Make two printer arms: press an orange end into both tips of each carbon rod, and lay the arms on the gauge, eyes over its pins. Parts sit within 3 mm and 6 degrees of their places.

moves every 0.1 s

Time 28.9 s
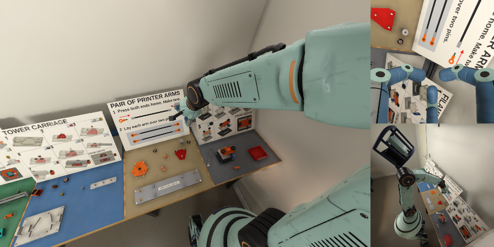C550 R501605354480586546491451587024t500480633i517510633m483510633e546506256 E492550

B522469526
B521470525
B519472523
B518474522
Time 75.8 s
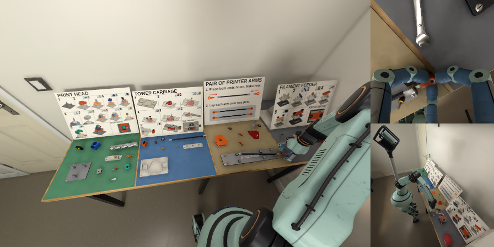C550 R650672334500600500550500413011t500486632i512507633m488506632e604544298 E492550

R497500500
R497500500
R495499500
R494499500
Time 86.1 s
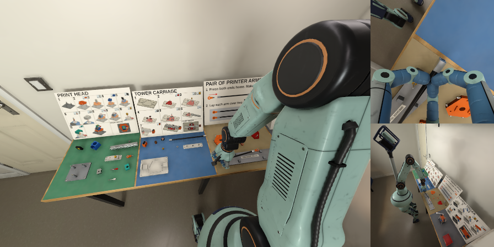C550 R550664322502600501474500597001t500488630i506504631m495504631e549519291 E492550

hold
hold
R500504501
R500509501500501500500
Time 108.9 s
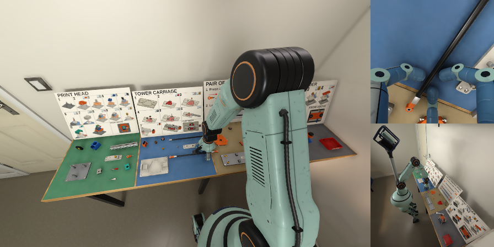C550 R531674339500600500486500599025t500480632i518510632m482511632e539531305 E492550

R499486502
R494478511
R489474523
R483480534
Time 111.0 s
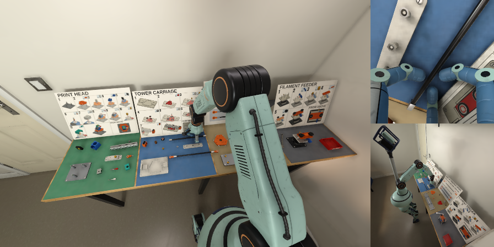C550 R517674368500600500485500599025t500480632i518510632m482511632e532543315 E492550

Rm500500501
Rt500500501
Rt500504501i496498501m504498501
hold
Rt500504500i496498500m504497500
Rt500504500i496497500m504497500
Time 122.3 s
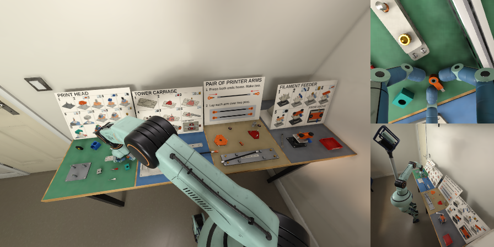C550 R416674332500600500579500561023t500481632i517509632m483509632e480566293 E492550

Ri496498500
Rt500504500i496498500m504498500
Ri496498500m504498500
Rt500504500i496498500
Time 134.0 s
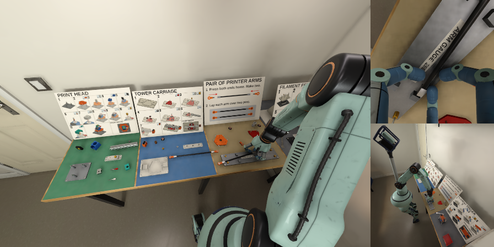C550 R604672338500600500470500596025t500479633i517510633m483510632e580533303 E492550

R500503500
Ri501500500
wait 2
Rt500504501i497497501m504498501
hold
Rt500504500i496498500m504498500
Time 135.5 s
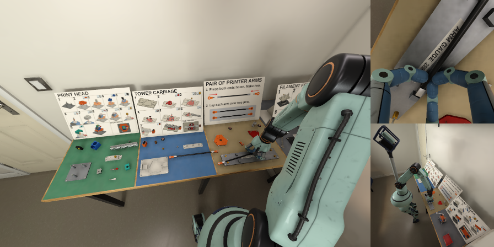C550 R604672338500600500470500596005t500484633i507504633m493504633e580533303 E492550

Rt500504498i496497496m504497496
Rt500513492i486491486m514492486
Rt500520485i478487475m522487475
Rt500520484i475486472m525486472
Rt500519485i477486474m523486474
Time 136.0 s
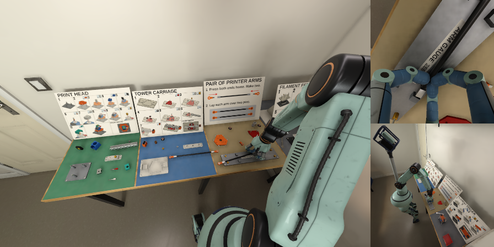C550 R604672338500600500470500596001t500487630i505504630m495503631e580533303 E492550

Rt500519486
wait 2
R500494500
R501486500500501500500
R508473499501502499500
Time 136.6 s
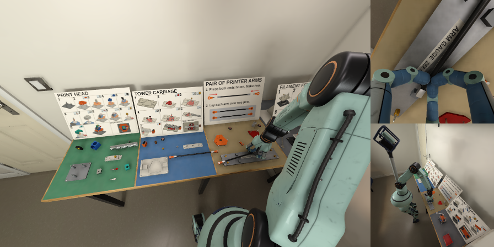C550 R604670337500600500471500596001t500488630i505504631m495504631e579531301 E492550

R517466498503504499500
R532473498505507498500
R545485497505509497500
R552493498503510498500
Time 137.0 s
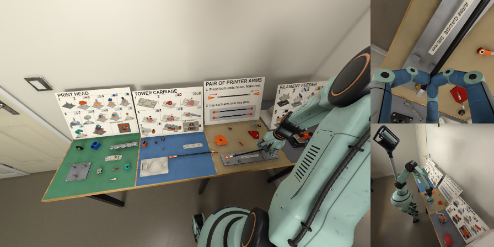C550 R614659337503600505478495597001t500488630i505504631m495504631e581526294 E492550

R552498498500510500500
R552504498497510503500
R549508498495509504500
R536512499496507504500
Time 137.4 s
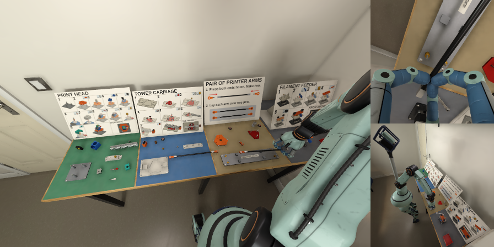C550 R639660336500600503495497600001t500488630i505504631m495504631e594533295 E492550

R522514499497505502500
R509509500
R502503500
hold
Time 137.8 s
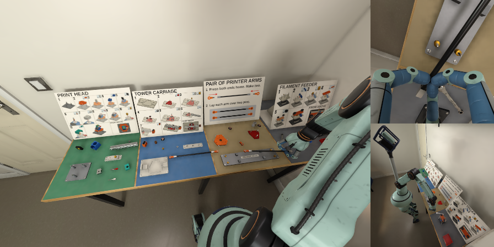C550 R645664335498600500499500600001t500488630i505504631m495504631e599538296 E492550

hold
R499505500500499499500
R499510500500499498500
R499514500500499499500
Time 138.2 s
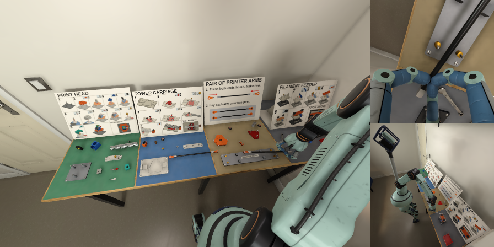C550 R645666335500600500498500600001t500488630i505504631m495504631e599539297 E492550

R500515500
R500513500
R500510500
R499508500
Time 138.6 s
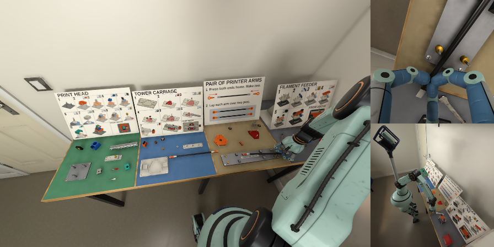C550 R645671335500600500497500600001t500488630i505504631m495504631e601542299 E492550

R500505500
R500502500
hold
hold
Rt500516488i479487477m521487477
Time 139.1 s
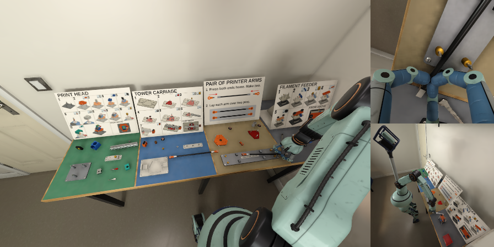C550 R645673335500600500498500600001t500488630i505504631m495504631e601543299 E492550

Rt500507495i491494490m509494490
Rt500496501i506503499m494503499
Rt500492503i513506502m488506502
Rt500492502
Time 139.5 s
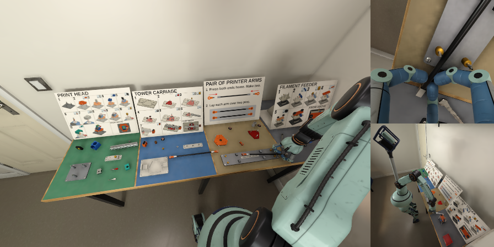C550 R645673335500600500497500600010t500484632i509506630m490506630e601543299 E492550

Rt500494501m491504502
Rt500498500i504502501m496502501
Ri503502501
Rt500501500i503502501
hold
Ri504501501
hold
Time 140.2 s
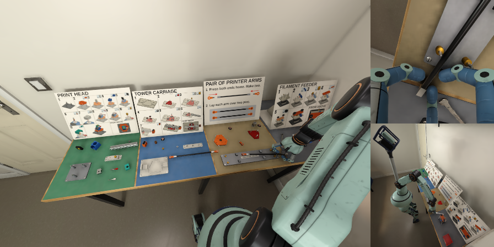C550 R645672335499600500498500600024t500479633i517510632m482510633e601543299 E492550

hold
R499493500i504501501
R497485501500499499500
R487474504503496496500i502500501
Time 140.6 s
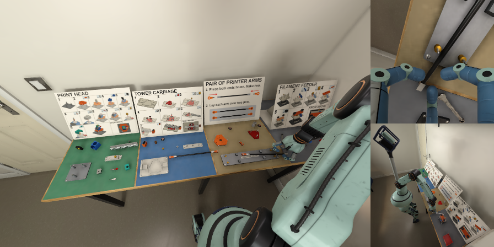C550 R644668336501600501496499600027t500479633i520511633m482510633e600541298 E492550

R474468508507493494500i499499500
R461473512510489492500
R451484515512487491500i498499499
R447492517510486492500
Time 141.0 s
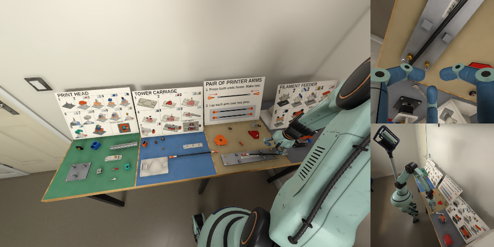C550 R629659341510598515481487597026t500479633i519510633m482510633e585527294 E492550

R448496518505487496500
R447500519499486501500
R447504520493486504500
R449510521488486506500
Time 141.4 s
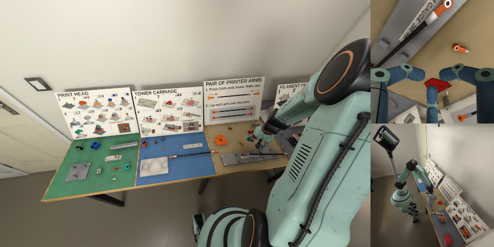C550 R603659350507599515460489591025t500479633i518510632m482510633e574525296 E492550

R452515520485487507500
R465519515488490505500
R480519508493494503500
R492512502497497502500
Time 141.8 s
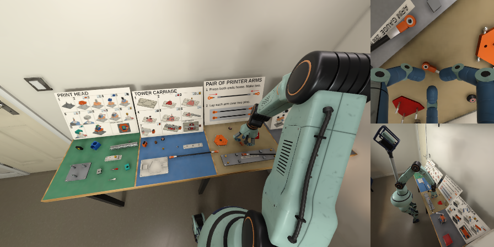C550 R590666355501600500449500586025t500479633i518510632m482510633e570532306 E492550

hold
hold
hold
R505508495500499500500
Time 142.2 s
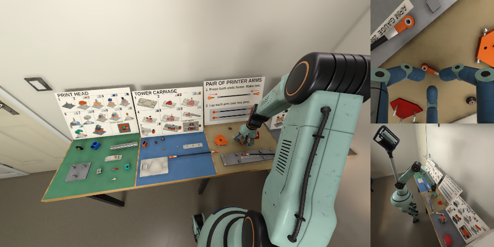C550 R590667355500600500448500585025t500479633i518510632m482510633e570533307 E492550

R509516490
R508517492500499500500
R503512497
R500509500
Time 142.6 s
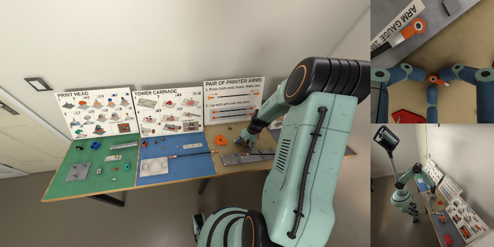C550 R593673352500600500447500585025t500479633i518510632m482510633e573536309 E492550

R499506500
R500503500
R500502500
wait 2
Rt500504500i496498500m504498500
hold
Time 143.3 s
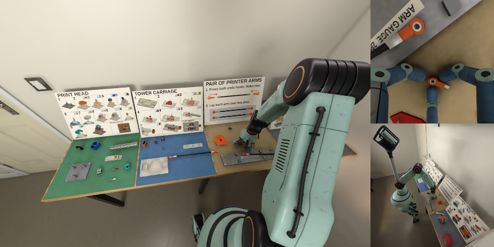C550 R593674352500600500447500585025t500480632i518510632m482510632e573537310 E492550

Rt500504500i496498500m504498500
Rt500503500i496498500m504498500
Rt500503501i496498501m504498501
Rt500503501i496498501
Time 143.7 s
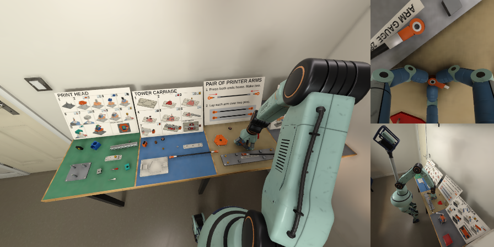C550 R593674352500600500447500585014t500485632i513507632m487507632e573537310 E492550

Rt500504500i496498500m504498500
Rt500500499i499500499m501499499
Rt500501499i497499498m503498498
hold
hold
Rm503499499
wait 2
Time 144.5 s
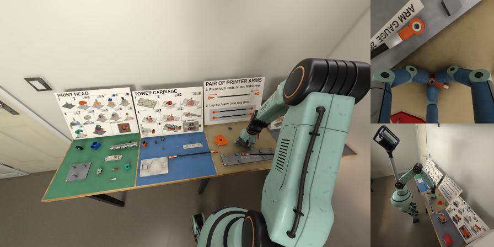C550 R593674352500600500447500585011t500486632i512507632m488507632e573537310 E492550

R500494500
R502485500500499500500
R511471497503495499500
R523463493506490497500
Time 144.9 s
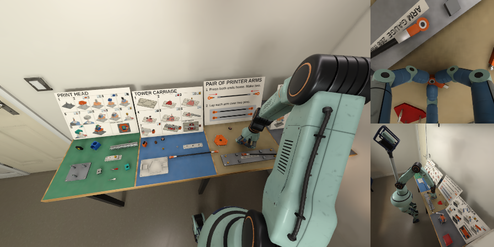C550 R595668352501600502444499583011t500486632i512507632m488507633e573533305 E492550

R539469488510484493500
R551482485512479490500
R556492484510478488500
R558496484506478487500
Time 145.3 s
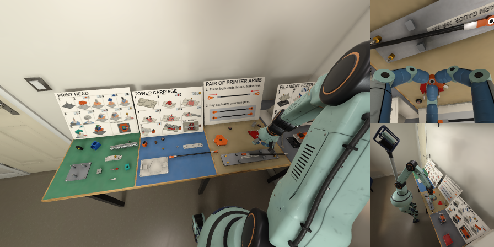C550 R615658347510598519423496564011t500486632i512507632m488507633e578525295 E492550

R559500485501478488500
R559503485496478491500
R558506486490478497500
R558510487486477501500
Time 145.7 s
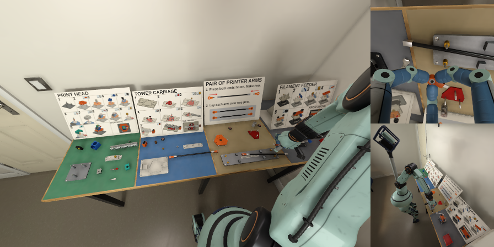C550 R637658341515597520408506539011t500486632i512507632m488507633e590529293 E492550

R558515488485477505500m503499498
R553519489486479507500
R538521491490484506500
R522521495495490504500
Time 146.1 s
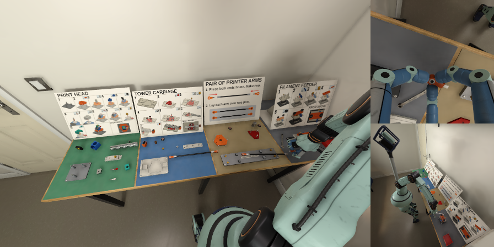C550 R660665335502600503400502506011t500486632i512507632m488507633e607545296 E492550

R509513498498495501500
hold
hold
hold
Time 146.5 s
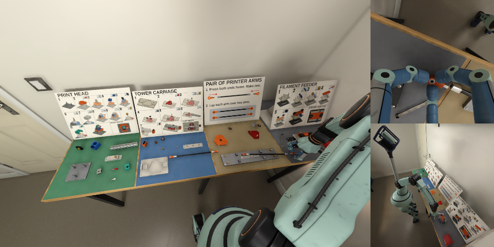C550 R664670334500600500400500499011t500486632i512507632m488507632e610549297 E492550

R498504500
R496507500
R496506500
R498503500
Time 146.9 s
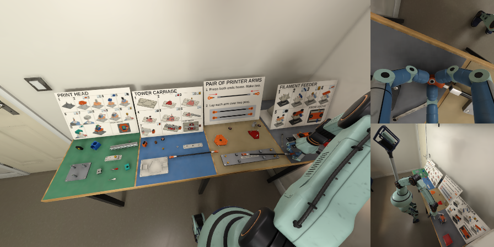C550 R663672334500600500400500499011t500486632i512507632m488507632e610549297 E492550

hold
hold
hold
R498500500
R496500500500499500500
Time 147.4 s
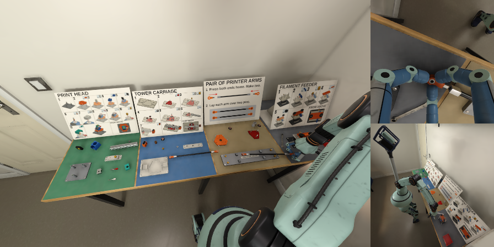C550 R662672334500600500400500499011t500486632i512507632m488507632e610549297 E492550

R496500500
R497500500
R496500500
R493499500
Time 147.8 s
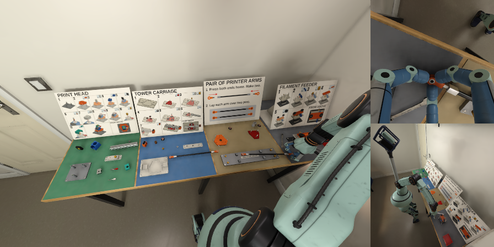C550 R660672334500600500400500498011t500486632i512507632m488507632e609549298 E492550

R492499500
R492500500
R492501500
R493500500
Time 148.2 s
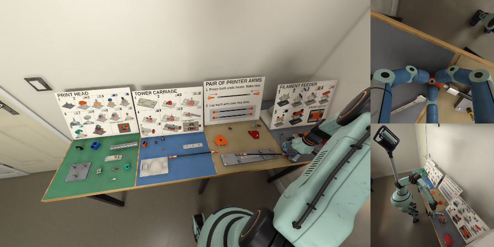C550 R657672334500600500400500498011t500486632i512507632m488507632e607547298 E492550

R493499500
R493500500
R495500500
Rm503500498
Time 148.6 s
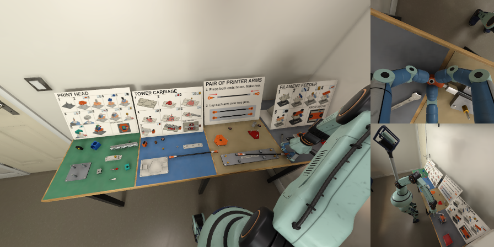C550 R655672334500600500400500498011t500486632i512506632m488506632e606546298 E492550

Rt500501499
hold
hold
R499500498500499500500
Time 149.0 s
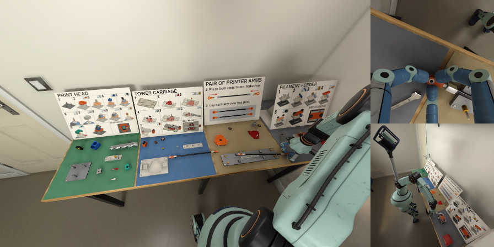C550 R654672334500600500400500498011t500486632i512506632m488506632e606546298 E492550

R498500497500497500500
R496500498
R494501499
R493501500
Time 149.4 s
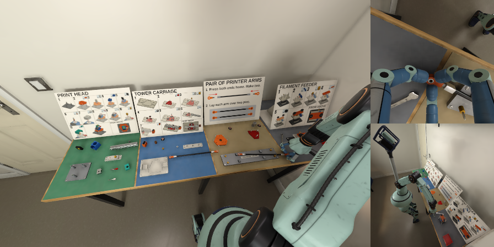C550 R654672334500600500400500495012t500485632i512506632m488506632e605545298 E492550

R493500500
R493500500
R492500499i498500499m502500500
R491501499
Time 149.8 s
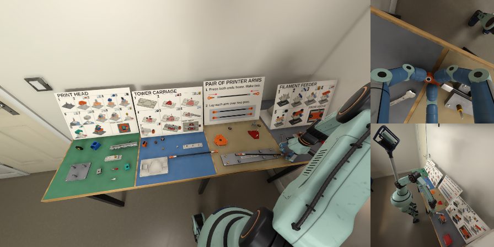C550 R651672334500600500400500495014t500481634i512505632m488506632e604544298 E492550

R491501500
hold
Rt500508496m501500500
R495501499
